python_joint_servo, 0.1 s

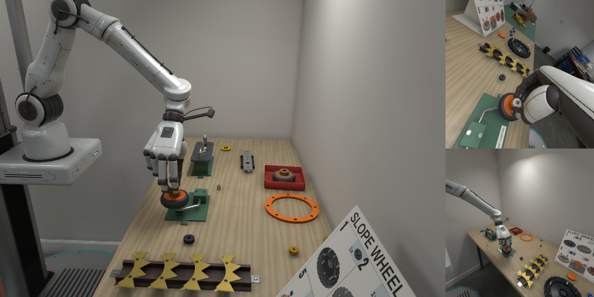R joints 8 22 109 -64 68 100, 563 -204 929, 1 -1 -100, -15 -99 0, 22, tips 22 44 177, 34 88 178, 8 87 177, -14 61 79, -31 59 72. Torso joints 528. Base. Camera 744 -1102 1403, -3 93 -36, 100 4 1
arm.servo_j([0.134, 0.388, 1.905, -1.120, 1.195, 1.747])
arm.gripper.move(0.022)
arm.move_thumb(0.022, 0.044, 0.177)
arm.move_index(0.034, 0.088, 0.178)
arm.move_middle(0.008, 0.087, 0.177)
arm.move_ring(-0.014, 0.061, 0.079)
arm.move_little(-0.031, 0.059, 0.072)
torso.move(0.528)
base.move(0.000, 0.000, 0.000)

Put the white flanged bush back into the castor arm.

arm.servo_j([0.135, 0.380, 1.903, -1.115, 1.201, 1.735])
arm.gripper.move(0.027)
arm.move_thumb(0.022, 0.042, 0.177)
arm.move_index(0.034, 0.091, 0.178)
arm.move_middle(0.008, 0.090, 0.178)
arm.move_ring(-0.015, 0.061, 0.080)
arm.move_little(-0.030, 0.059, 0.072)
